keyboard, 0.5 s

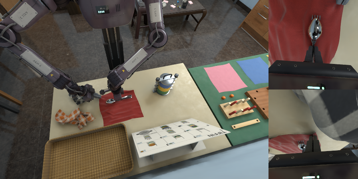R -250 823 423, 56 82 14, -25 1 97, 1. L -109 820 405, 0 100 0, -24 0 97, 6. Base. Camera 844, 1 86 51, 100 -1 0

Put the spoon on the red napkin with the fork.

R> x1 L> w1 z15
